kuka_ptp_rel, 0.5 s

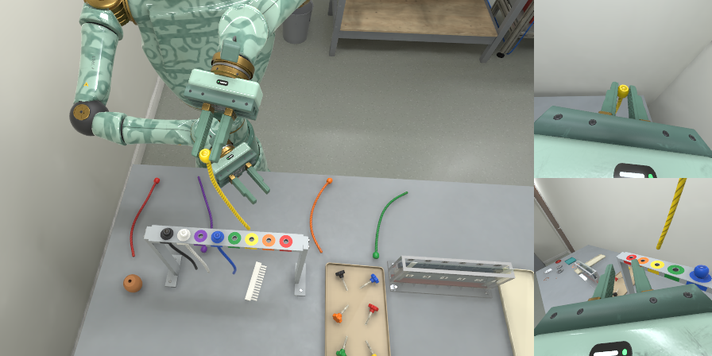R joints 69 18 -88 99 0 -55 -80, 566 81 371, 83 54 -13, 55 -84 0, 30. L joints 140 13 -125 83 88 -32 -106, 632 -2 651, 83 -39 -39, -43 -90 -1, 18. Torso joints 443. Base. Camera 960 49 1109, -51 7 -86, 14 99 0

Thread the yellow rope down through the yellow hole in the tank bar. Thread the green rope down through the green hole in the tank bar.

R: PTP_REL {A1 -0.01, A2 0.05, A3 0.01, A4 0.06, A5 -0.01, A6 0.00, A7 0.01}
L: PTP_REL {A1 0.12, A2 -0.96, A3 -0.02, A4 1.24, A5 -2.79, A6 -0.57, A7 4.20}
L: GRIP(0.0)
